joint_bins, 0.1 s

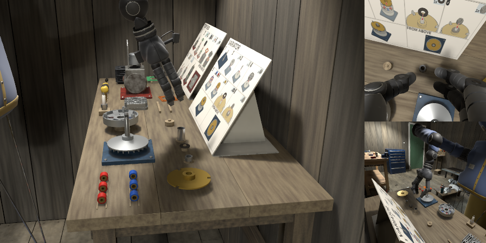R joints 114 25 -105 122 -69 -5 -106, 698 25 151, 35 15 -93, 39 -92 0, 36, tips 0 -30 176, 15 28 178, -15 28 178. Torso joints 573. Base. Camera 827 -1050 456, -9 94 -34, 100 9 0

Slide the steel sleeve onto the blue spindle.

125 126 127 125 129 126 127 60 128 128 128 128 128 128 128 128 128 128 128 128 128
